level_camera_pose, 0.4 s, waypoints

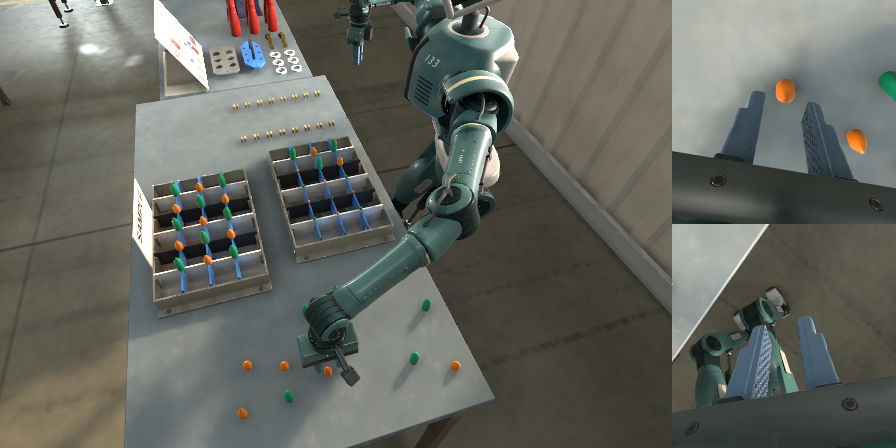R 76 727 1377, 0 100 0, 34 0 94, 24. L -17 846 331, 0 100 1, -96 0 -28, 32. Base. Camera 898, 0 76 65, 100 0 0
R519682594500600500534500594024 L496711333500600501404500472032 B500500500

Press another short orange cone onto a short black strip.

L495720332500600500404500472032
